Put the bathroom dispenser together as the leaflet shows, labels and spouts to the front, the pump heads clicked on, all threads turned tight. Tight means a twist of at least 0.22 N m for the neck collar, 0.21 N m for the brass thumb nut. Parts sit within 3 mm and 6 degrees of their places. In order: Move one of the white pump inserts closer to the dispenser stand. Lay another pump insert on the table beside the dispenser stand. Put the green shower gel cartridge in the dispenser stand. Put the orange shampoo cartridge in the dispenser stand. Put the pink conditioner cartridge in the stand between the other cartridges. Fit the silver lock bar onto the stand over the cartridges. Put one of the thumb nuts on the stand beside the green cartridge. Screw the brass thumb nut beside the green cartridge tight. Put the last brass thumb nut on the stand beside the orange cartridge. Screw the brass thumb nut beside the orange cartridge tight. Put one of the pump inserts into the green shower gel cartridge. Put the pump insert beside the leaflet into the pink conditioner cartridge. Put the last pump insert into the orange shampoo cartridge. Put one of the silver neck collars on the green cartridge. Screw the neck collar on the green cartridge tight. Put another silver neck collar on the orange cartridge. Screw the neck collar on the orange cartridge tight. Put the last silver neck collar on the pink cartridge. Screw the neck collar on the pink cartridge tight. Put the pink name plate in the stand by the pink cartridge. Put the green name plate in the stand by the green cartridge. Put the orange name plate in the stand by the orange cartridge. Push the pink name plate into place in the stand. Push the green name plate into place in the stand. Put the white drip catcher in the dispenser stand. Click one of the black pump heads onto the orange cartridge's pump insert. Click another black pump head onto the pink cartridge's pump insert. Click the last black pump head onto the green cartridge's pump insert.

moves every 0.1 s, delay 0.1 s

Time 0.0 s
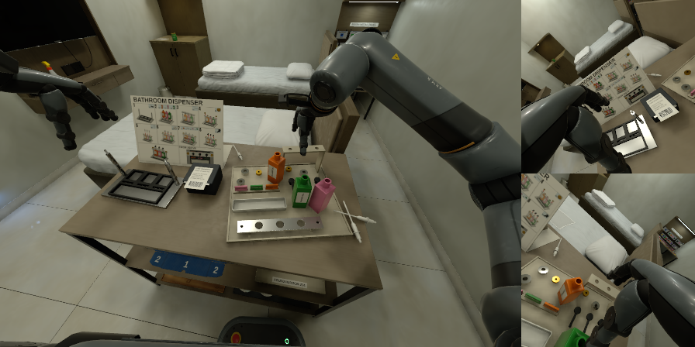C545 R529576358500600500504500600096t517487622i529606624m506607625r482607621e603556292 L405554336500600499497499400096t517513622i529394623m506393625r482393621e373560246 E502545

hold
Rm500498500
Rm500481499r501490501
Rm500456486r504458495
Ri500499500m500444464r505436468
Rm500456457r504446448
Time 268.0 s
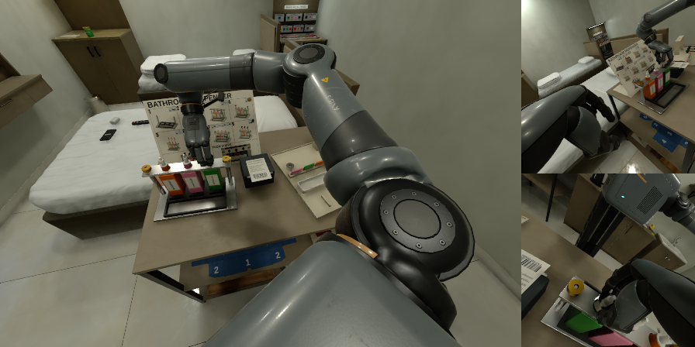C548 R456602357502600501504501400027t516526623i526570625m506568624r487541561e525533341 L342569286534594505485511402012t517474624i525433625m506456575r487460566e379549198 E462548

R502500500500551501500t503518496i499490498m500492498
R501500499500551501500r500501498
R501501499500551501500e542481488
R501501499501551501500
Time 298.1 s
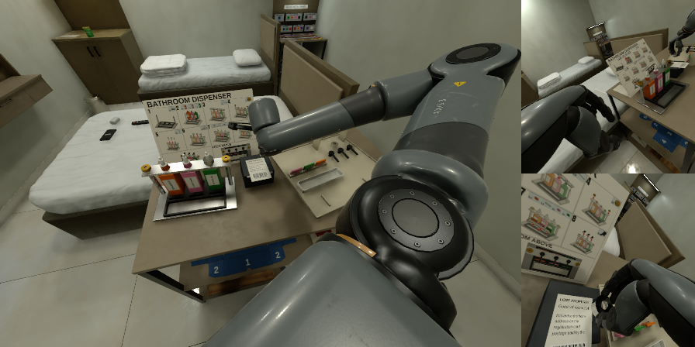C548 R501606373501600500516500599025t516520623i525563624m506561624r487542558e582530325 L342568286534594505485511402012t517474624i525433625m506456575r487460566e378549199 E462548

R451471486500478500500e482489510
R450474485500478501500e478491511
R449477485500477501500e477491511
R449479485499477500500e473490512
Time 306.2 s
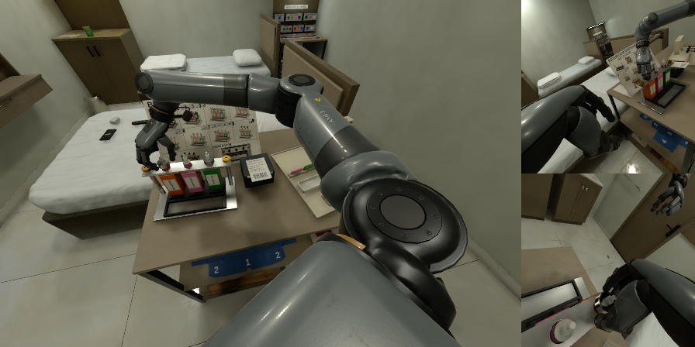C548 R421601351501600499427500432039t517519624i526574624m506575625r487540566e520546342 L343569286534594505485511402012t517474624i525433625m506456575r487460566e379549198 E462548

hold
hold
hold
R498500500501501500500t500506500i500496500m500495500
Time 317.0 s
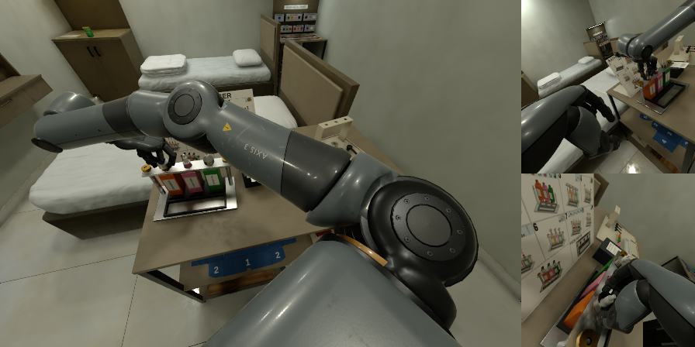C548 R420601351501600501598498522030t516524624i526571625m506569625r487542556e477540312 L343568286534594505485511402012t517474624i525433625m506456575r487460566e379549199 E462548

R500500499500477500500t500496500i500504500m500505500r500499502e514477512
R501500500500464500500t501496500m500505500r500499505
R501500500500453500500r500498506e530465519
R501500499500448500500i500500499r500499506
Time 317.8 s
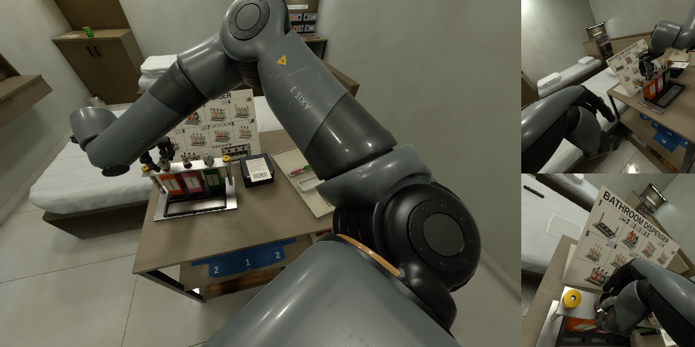C548 R420602351501600501511499599039t517519623i526575625m506575625r487540566e500518326 L343568286534594505485511402012t517474624i525433625m506456575r487460566e379549199 E462548

R502501500499448500500r500500501
R502500500499448500500e542500515
R502501501499449501500
R500500501499455501500e526503508
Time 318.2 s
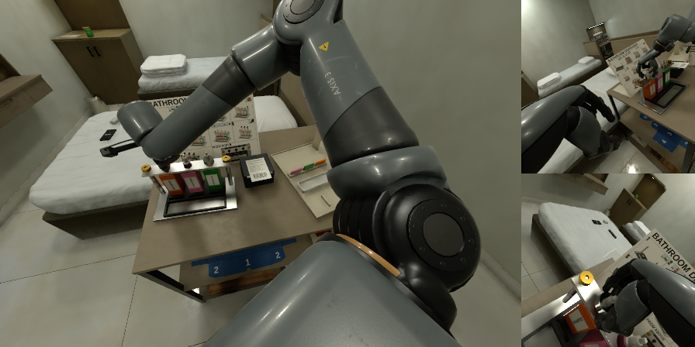C548 R421602350502600500436501577038t517519623i526574625m506574625r487540567e518516333 L343568286534594505485511402012t517474624i525433625m506456575r487460566e379549199 E462548

R500501502500462500500e512496501
R500500502500465500500
R500500501499468500500
R499499501500471501500e506517509
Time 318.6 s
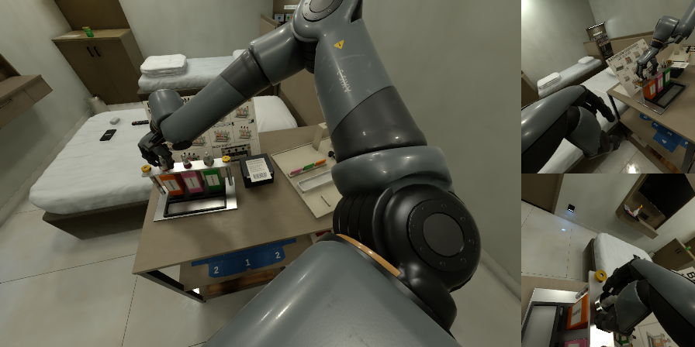C548 R421603350502600500404502528038t517519623i526574625m506574625r487540567e525515335 L343569286534594505485511402012t517474624i525433625m506456575r487460566e379549199 E462548

R500500501500472500500e510534516
R501501501500469499500e507547518
R501500502500464500500e502553515
R500500501500460500500e491552509
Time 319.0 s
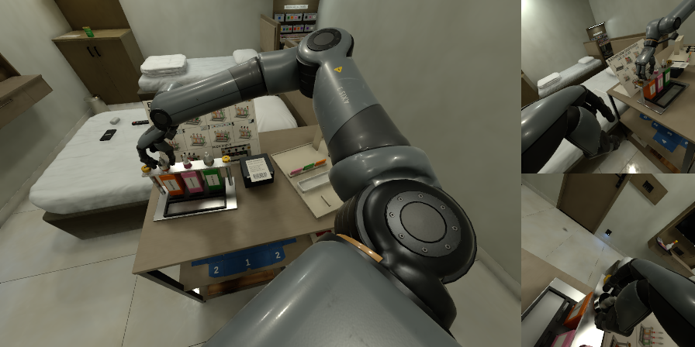C548 R421602350502600500402502483038t517519623i526574625m506574625r487540567e528528340 L343568286534594505485511402012t517474624i525433625m506456575r487460566e378549198 E462548

R500500501500461500500
R500500500500466500500
R499499499500478500500
hold
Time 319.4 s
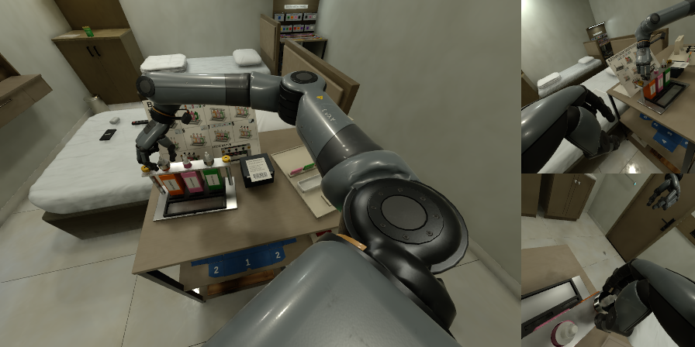C548 R421602351502600499424501435038t517519623i526574625m506574625r487540567e521545342 L343568286534594505485511402012t517474624i525433625m506456575r487460566e379549198 E462548

hold
R501499500500500500500
hold
Rt500501500i500497500m500498500
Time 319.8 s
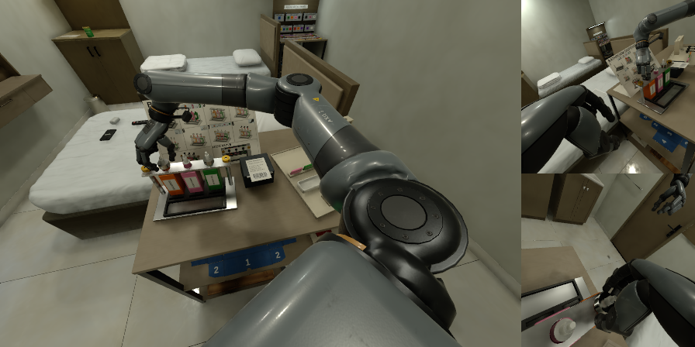C548 R421602351502600499427501432038t517519623i526574625m506574625r487540567e519546342 L342568286534594505485511402012t517474624i525433625m506456575r487460566e378549199 E462548

Rt500504500i499494500m500495500
R500500500501501500500
R500500500501502500500t500504500i499494500m500495500
R500500500500502500500t500503500i500499499m500495500
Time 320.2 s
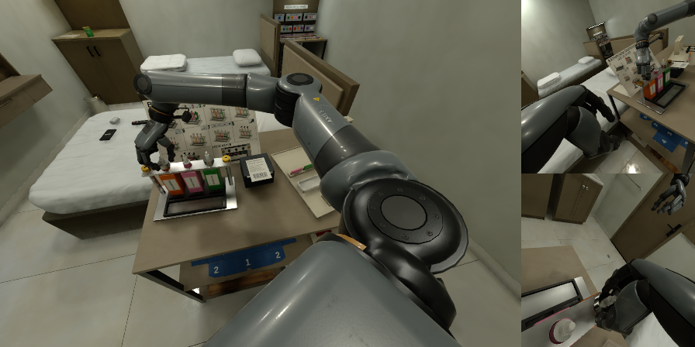C548 R421602351502600500426501433031t517522623i526570625m506570625r487540567e519546342 L343568286534594505485511402012t517474624i525433625m506456575r487460566e379549199 E462548

R501500500500502500500t500498500m500495500
R501500500500504500500t500502500i500496499m500499499
R501500500500511500500t501509498i499493499m500497498r500500498
R501500500500520501500t502515497i499491499m500496498r500500497e517488503
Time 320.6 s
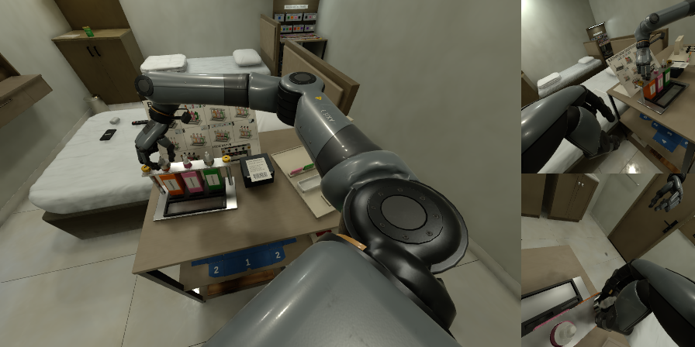C548 R421602350502600500422501438030t516521623i525568624m506568625r487540567e521545342 L343568286534594505485511402012t517474624i525433625m506456575r487460566e379549199 E462548

R501500500500529500500t502514497m500495498
R501500500500535500500t502514497m500494498r500500497e520474499
R500501500500538500500t503515497i499491498m500493498r500500497
R500500500500537500500t503517496i499490497
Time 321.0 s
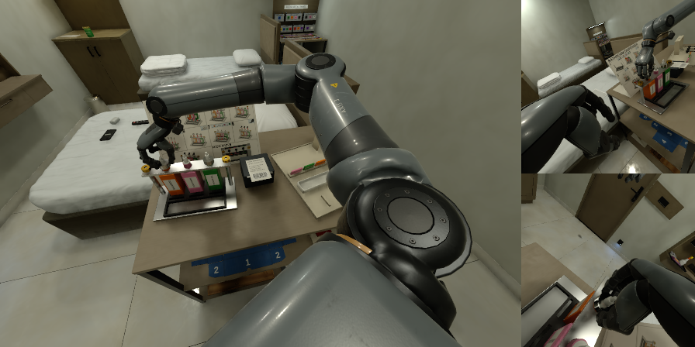C548 R421602351502600500402502479027t516524623i525568625m506568624r487540563e529538343 L343568286534594505485511402012t517474624i525433625m506456575r487460566e379549199 E462548

R500500499500535501500m500493498r500500497e504475494
R500500499500534501500
R500500499500536500500r500500497
R500500499500539500500e490496498
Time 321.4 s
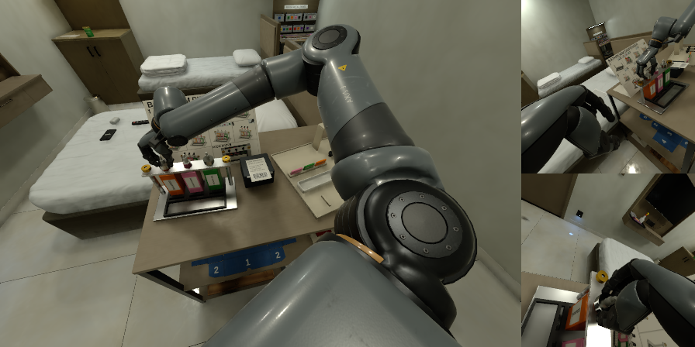C548 R421602350501600499405501532027t516524623i525567625m506567624r487540560e531528340 L343568286534594505485511402012t517474624i525433625m506456575r487460566e379549199 E462548

R500500499500544500500
R499500499500549500500r500501498e472498495
R499500499501552500500
R499501500501553500500e456500488
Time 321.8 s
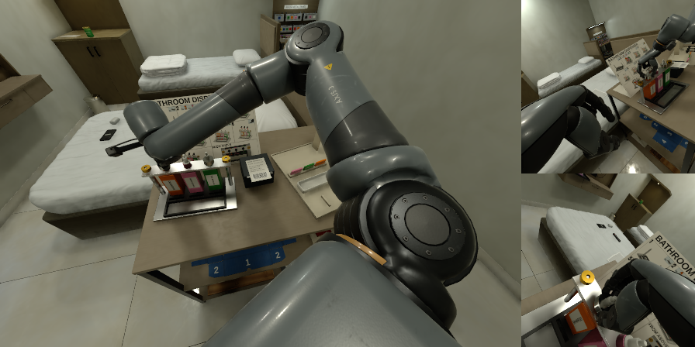C548 R421602350500600499447501585027t516524623i525567625m506567624r487541557e524526339 L343569286534594505485511402012t517474624i525433625m506456575r487460566e379549198 E462548

R498500500500553500500r500502499
R498500499500553499500
R499500499500554499500e454511479
R499500499499553500500
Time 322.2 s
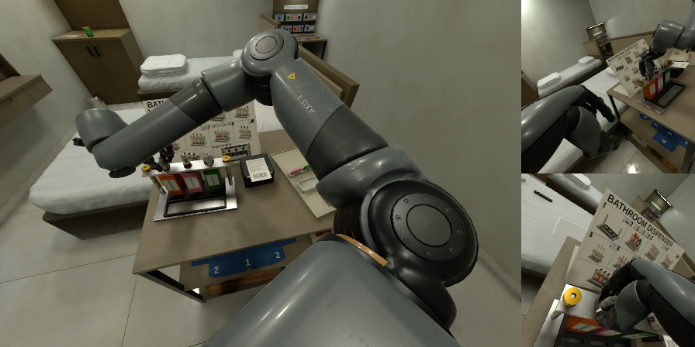C548 R420602351500600501524499597027t516524623i525567625m506567624r486543556e505528333 L343569286534594505485511402012t517474624i525433625m506456575r487460566e379549199 E462548

R499501499499553499500e459516474
R500501499499553499500e456511466
R500501498500549499500e460512463
R499500498499541500500e467518467
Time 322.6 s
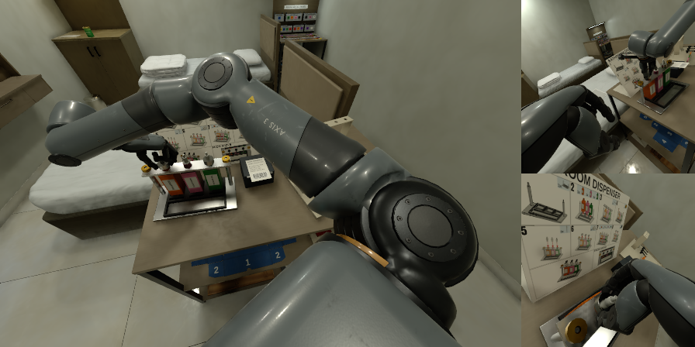C548 R420602351501600502586499551027t515524623i525567625m506567624r486543556e487533322 L343568286534594505485511402012t517474624i525433625m506456575r487460566e379549199 E462548

R499500499499528500500t505517496
R500500500500513500500
hold
hold
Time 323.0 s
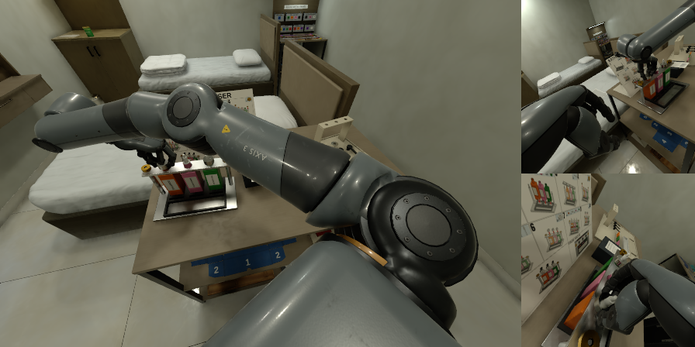C548 R420602351501600502598498518027t517524623i525567625m506567624r486543556e477540312 L343568286534594505485511402012t517474624i525433625m506456575r487460566e379549198 E462548

hold
R500500500499499500500t502510498i499494499m500496499
R500500500499498500500t500501500i500499500m500499500
R500500500500497500500t500499500i500501500m500501500
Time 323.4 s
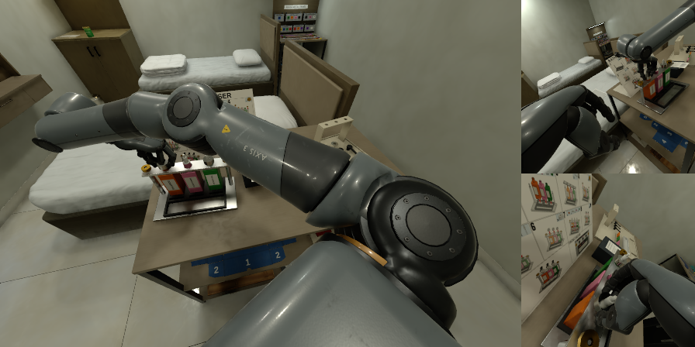C548 R420602351501600501598498519027t517524623i525568625m506567624r486543556e477540312 L343568286534594505485511402012t517474624i525433625m506456575r487460566e379549199 E462548

R500500500500495501500t500498500i500501500m500502500
R499500500500487501500t500498500i500502500m500502500
R499500499500477500500t500498500i500502500m500503500e512475508
R500500499500464500500t500497500i500503500m500504500e519462509
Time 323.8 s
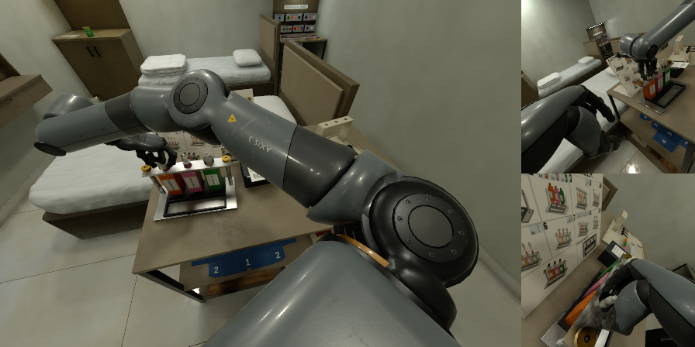C548 R420602351501600501594499534033t517521623i526571625m506570625r486543556e479537314 L343568286534594505485511402012t517474624i525433625m506456575r487460566e379549199 E462548

R501500500500453500500t500499500i500503500
R502500500500449500500t500499500i500502500
R502500499500448500500
R502500499500447500500i500501500m500501500r500498504
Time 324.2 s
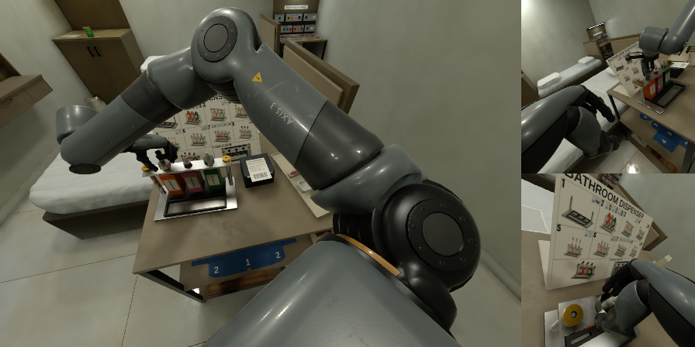C548 R420602351500600501549499587038t517519623i526574625m506573625r486543556e490522321 L343569286534594506485511402012t517474624i525433625m506456575r487460566e379549199 E462548

R501501499500447500500r500497506
R501501499500448500500r500498507
R501500499499448500500r500499506e543495517
R502500500499448500500r500500505
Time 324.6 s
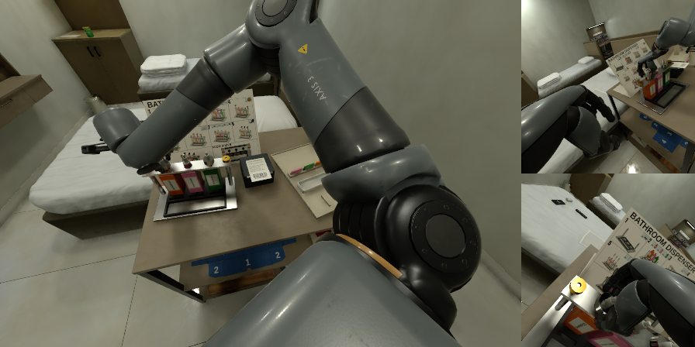C548 R421603351501600501471500596039t517519623i526574625m506574625r487540562e509515329 L343569286534594505485511402012t517474624i525433625m506456575r487460566e379549199 E462548

R502500501499449501500e536503513
R501501502499455501500
R500501502500462500500
R500501502500466500500
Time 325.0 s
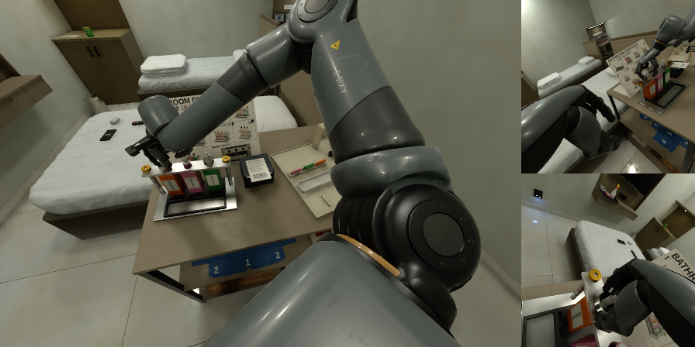C548 R421603350501600500414501552039t517519623i526575625m506574625r487540566e523516334 L343569286534594505485511402012t517474624i525433625m506456575r487460566e378549198 E462548

R499500502499469500500
R499499501500471500500e505516508
R500500500500471500500e510533515
R501501501500469500500e509546518
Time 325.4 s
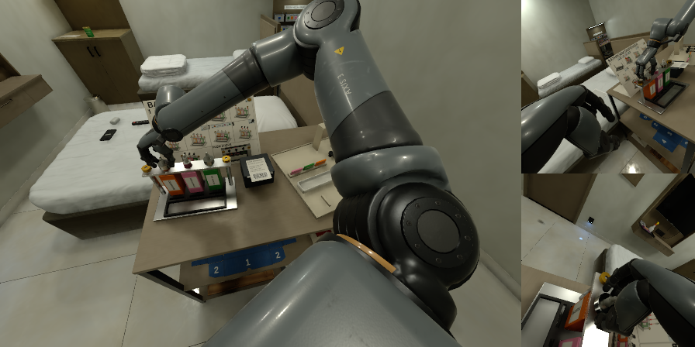C548 R421603351501600500400501507039t517519623i526575625m506574625r487540566e526519337 L343569286534594506485511402012t517474624i525433625m506456575r487460566e379549199 E462548

R501500502500464500500e502554516
R501500502500460500500e490553510
R501500501500461500500
R499499499500465500500
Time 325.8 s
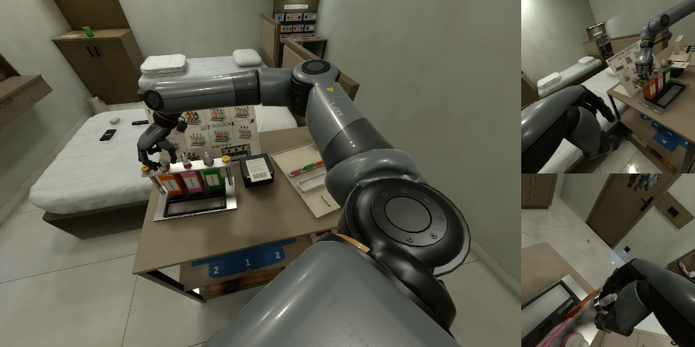C548 R421603351502600499411501454039t517519623i526575625m506574625r487540566e527540343 L343568286534594505485511402012t517474624i525433625m506456575r487460566e378549198 E462548

R499498499500478500500
R500500499500492500500
hold
hold
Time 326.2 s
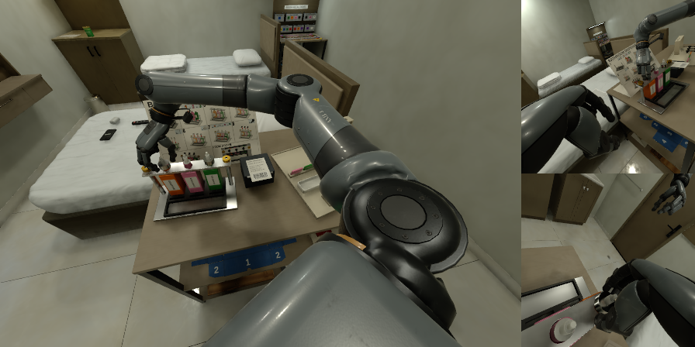C548 R421603351501600499427501432039t517519623i526575625m506574625r487540566e520546342 L343569286534594505485511402012t517474624i525433625m506456575r487460566e379549199 E462548

hold
hold
R499499500
R499499501
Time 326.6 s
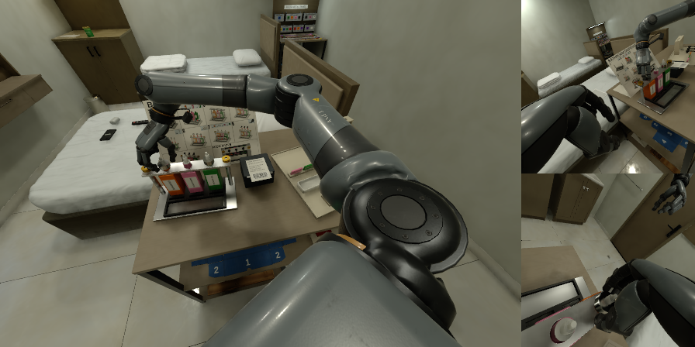C548 R421603351502600499426501432039t517519623i526575625m506574625r487540566e519546342 L343568286534594505485511402012t517474624i525433625m506456575r487460566e379549199 E462548

hold
R500500500
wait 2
R501500499t500504500i499494500m500495500
R501500499501501500500t500505500
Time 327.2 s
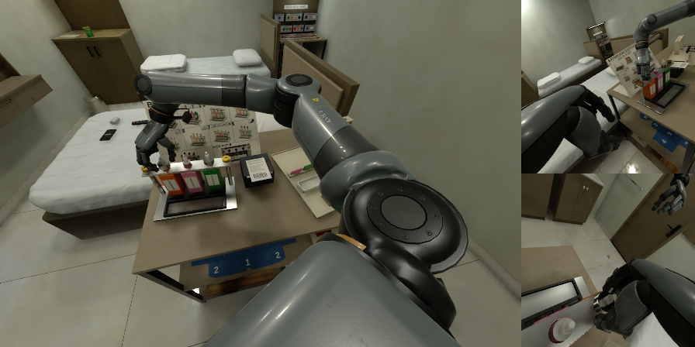C548 R421603351502600499426501432039t517519623i526574625m506574625r487540566e519546342 L343568286534594505485511402012t517474624i525433625m506456575r487460566e379549199 E462548

R501500499501502500500i499493500m500495500
R501500500500502500500t500504500i500498499m500495500
R501500500500503500500t500499500m500495500
R500500500500505500500t500501500i500497499m500499500
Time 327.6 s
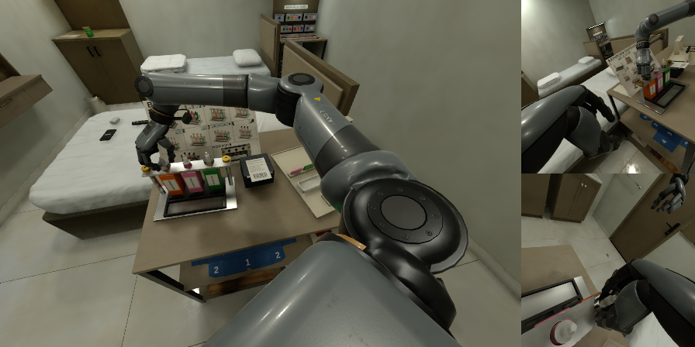C548 R421603351502600500425501434030t517523624i526570625m506569625r487540566e520546342 L343568286534594505485511402012t517474624i525433625m506456575r487460566e379549199 E462548

R500500500500512500500t501507498i499493499m500497498r500500499
R501500500500521500500t502514497i499491499m500495498r500500497e518487502
R501500500500530500500m500495498
R501500500500536500500t502513497i499492498m500495498r500500497e520471498
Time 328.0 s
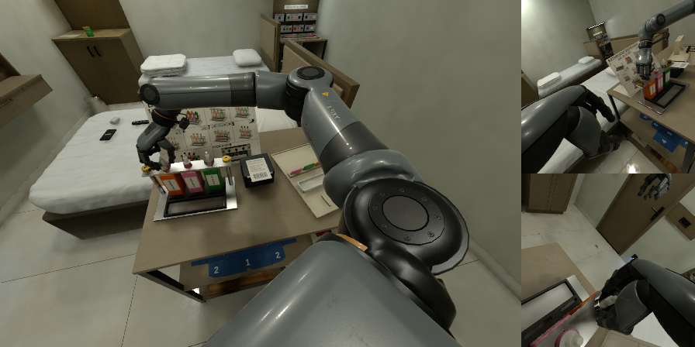C548 R421603350502600500411502455027t516524623i525568625m506567624r487540565e525543343 L343569286534594505485511402012t517474624i525433625m506456575r487460566e379549198 E462548

R501500499500538500500t502516497i499490498m500493498r500500497
R501500499500537500500t502518496i499489497m500493497
R500500499500535501500r500500497e503477494
R500500499501535501500r500500497
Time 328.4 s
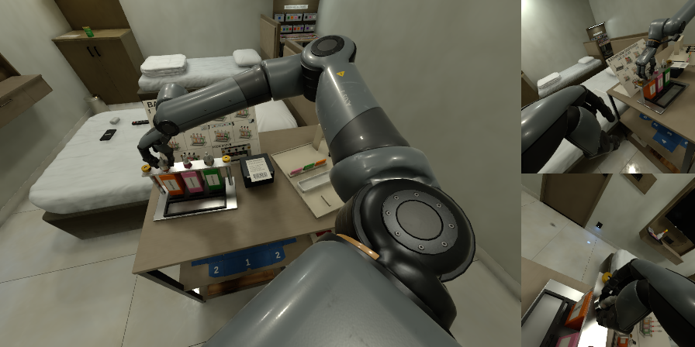C548 R421603350502600499400502509026t516524623i525567625m506567624r487540561e531531341 L343568286534594505485511402012t517474624i525433625m506456575r487460566e379549199 E462548

R500500499501538500500
R500500499500541500500t504517496r500501498e488497498
R500500499500546500500
R499500499500550500500e469498494
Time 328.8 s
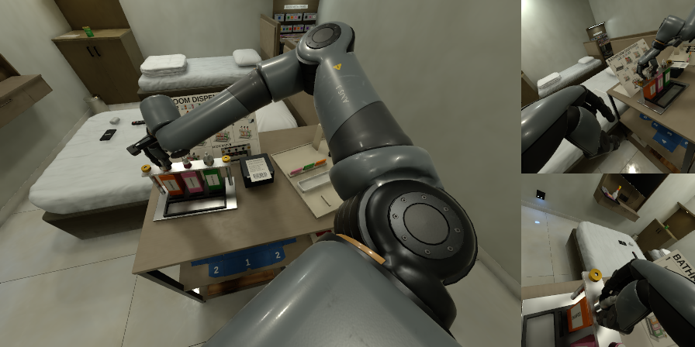C548 R421603350501600500423501563026t516524623i525567625m506567624r487541558e528527340 L343568286534594505485511402012t517474624i525433625m506456575r487460566e379549198 E462548

R499500499500552500500r500501499
R499500499501553500500e455500487
R499500499501554499500
R499500499500554499500
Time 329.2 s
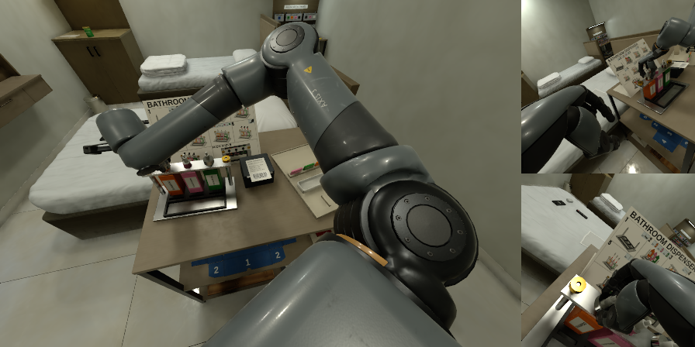C548 R421603350500600501490499600026t516524623i525567625m506567624r487542557e513527336 L343569286534594505485511402012t517474624i525433625m506456575r487460566e379549198 E462548

R499500499500553500500e455512479
R499500499500553500500
R500500499499553499500e458515472
R500501499499553499500e457511464
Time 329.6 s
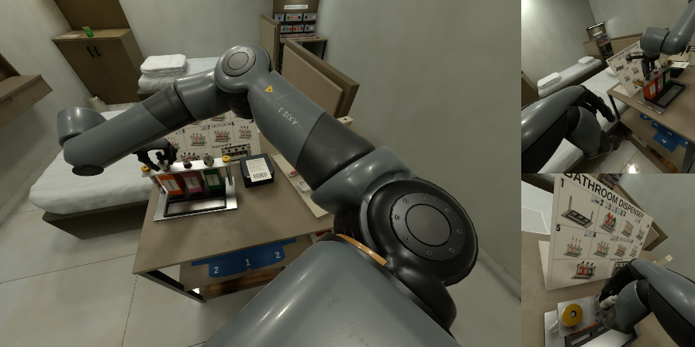C548 R420603351500600502565499576026t516524623i525567625m506567624r487542557e494532328 L343568286534594505485511402012t517474624i525433625m506456575r487460566e379549199 E462548

R499500498499546500500e462512465
R499500498499537500500
R500500499499523500500
R500500499500509500500e491506489
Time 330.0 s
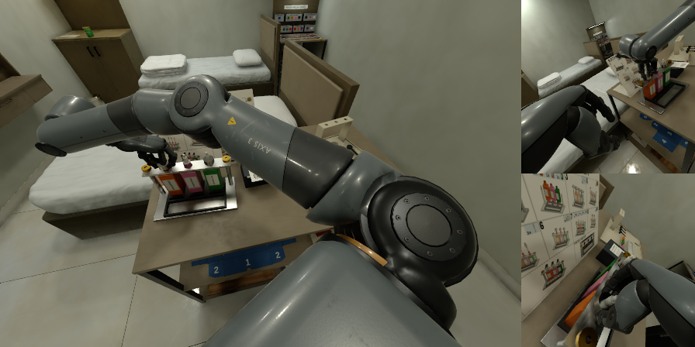C548 R420603351501600502597499522026t516524623i525567625m506567624r487542557e479539314 L343569286534594505485511402012t517474624i525433625m506456575r487460566e379549199 E462548

R500500499500502500500
hold
hold
R500500500500499500500t502516496i499491498m500494498r500501499
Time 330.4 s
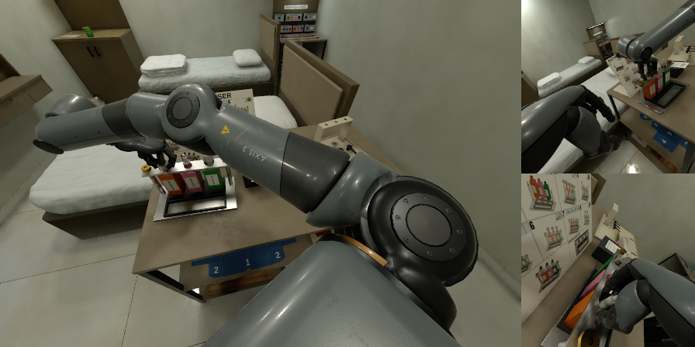C548 R420603351501600502598498518026t517524623i525568625m506567624r487542557e477540312 L343568286534594505485511402012t517474624i525433625m506456575r487460566e379549199 E462548

R500500500500498500500t501507498i500496499m500497499
R500500500500497500500t500499500i500501500m500501500r500499500
R500500500500495500500t500499500r500499501
R500500500499488500500t500498500i500501500m500502500
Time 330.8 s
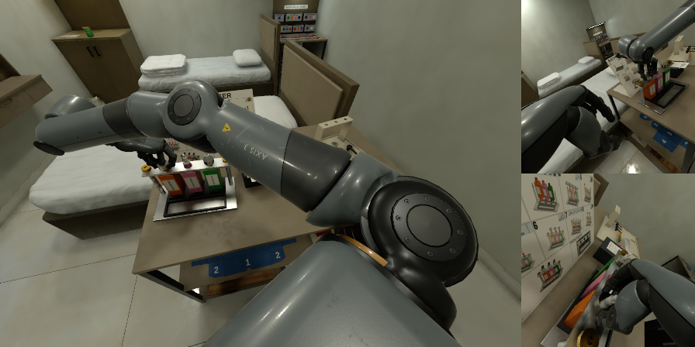C548 R420603351501600502598498522029t517523623i526569625m506568624r487542557e477540312 L343568286534594505485511402012t517474624i525433625m506456575r487460566e379549199 E462548

R500500499499477500500t500498500i500502500m500502500e514476511
R500499500500464500500t500496500i500503500m500504500e520463511
R501500500500454500500i501505499m500506500r500499504
R502500500500450500500r500499505
